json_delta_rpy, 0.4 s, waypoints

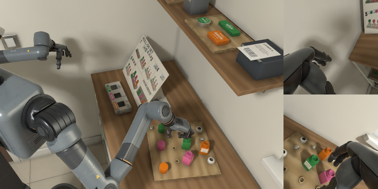R 438 -524 169, 1 0 -100, 55 -84 0, 61, tips 17 7 124, 27 84 125, 6 84 125, -13 40 67. L 544 234 237, 0 0 -100, -97 -25 0, 96, tips 17 13 122, 29 -106 123, 6 -107 125, -18 -107 121. Camera -224 -674 1059, 64 33 -70, 48 -88 2

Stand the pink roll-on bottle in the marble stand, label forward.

{"right": {"position": {"x": -4.9, "y": -45.4, "z": -26.9}, "rotation": {"roll": -0.3, "pitch": 0.0, "yaw": -25.8}, "grip": 0.57, "thumb": {"thumb_x": 0.1, "thumb_y": 4.3, "thumb_z": 0.0}, "index": {"index_x": 0.1, "index_y": -1.9, "index_z": 0.0}, "middle": {"middle_x": 0.0, "middle_y": -2.4, "middle_z": 0.0}, "ring": {"ring_x": 0.1, "ring_y": 0.0, "ring_z": -0.1}}, "left": {"position": {"x": 0.4, "y": 1.2, "z": -0.2}, "rotation": {"roll": 0.2, "pitch": -0.1, "yaw": 0.1}}}
